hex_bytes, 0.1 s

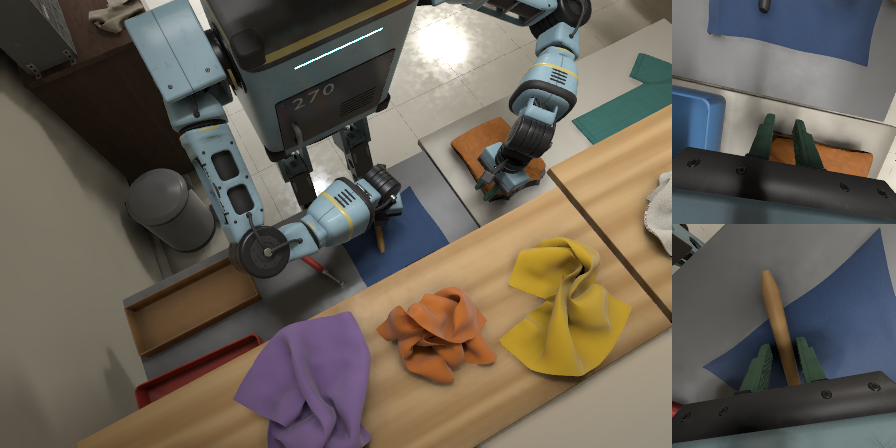R 49 1028 418, 0 100 0, 99 0 14, 33. L 316 945 461, -18 98 -9, -46 0 89, 25. Base. Camera 1045, -5 93 37, 100 6 0

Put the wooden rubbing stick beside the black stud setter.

800800800800800800BC4800800800800800800C67800800800
